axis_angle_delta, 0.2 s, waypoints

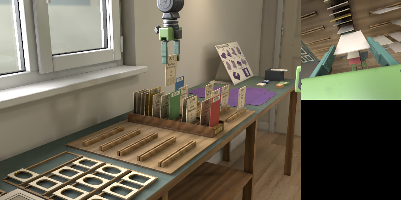R 760 153 294, -1 0 -100, 22 -98 0, 89. Camera -266 1244 489, 71 -66 -24, -69 -73 -2

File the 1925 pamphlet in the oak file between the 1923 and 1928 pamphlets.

position: 1.8 2.6 -1.2; rotation: 0.58 -0.81 0.09 0.7; gripper: 8.7
